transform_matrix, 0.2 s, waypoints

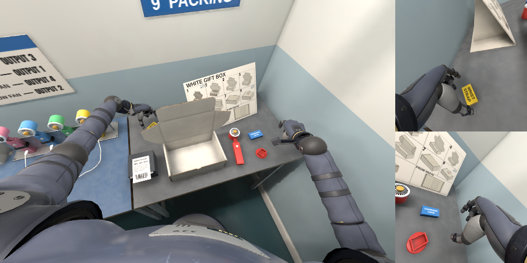R 565 -307 950, 28 -6 -96, 96 5 28, 40, tips 15 9 125, 15 84 126, 6 43 74, -10 40 66, -22 39 60. L 608 361 863, -9 -18 -98, -90 44 0, 59, tips 15 4 124, 15 -97 126, 6 -44 74, -10 -40 66, -22 -39 60. Base. Head 9 56. Camera 120 11 1550, 55 9 -83, 16 -99 0
right matrix: -0.030 0.959 0.281 0.565 0.997 0.048 -0.059 -0.307 -0.070 0.279 -0.958 0.950; gripper: 0.040; thumb: 0.015 0.009 0.125; index: 0.015 0.084 0.126; middle: 0.006 0.043 0.074; ring: -0.010 0.040 0.066; little: -0.022 0.039 0.060
left matrix: -0.426 -0.900 -0.094 0.608 -0.881 0.436 -0.184 0.361 0.207 0.005 -0.978 0.863; gripper: 0.059; thumb: 0.015 0.004 0.124; index: 0.015 -0.097 0.126; middle: 0.006 -0.044 0.074; ring: -0.010 -0.040 0.066; little: -0.022 -0.039 0.060
base: 0.000 0.000 0.000
head: 0.158 0.978

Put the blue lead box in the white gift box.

right matrix: -0.156 0.953 0.259 0.600 0.954 0.213 -0.209 -0.271 -0.254 0.215 -0.943 0.916; thumb: 0.014 0.009 0.125; index: 0.015 0.085 0.126; middle: 0.005 0.043 0.074; ring: -0.010 0.040 0.067; little: -0.021 0.039 0.060
left matrix: -0.426 -0.900 -0.095 0.608 -0.881 0.436 -0.185 0.361 0.208 0.005 -0.978 0.863; thumb: 0.015 0.004 0.125; index: 0.016 -0.097 0.126; little: -0.021 -0.039 0.060
head: 0.155 0.977
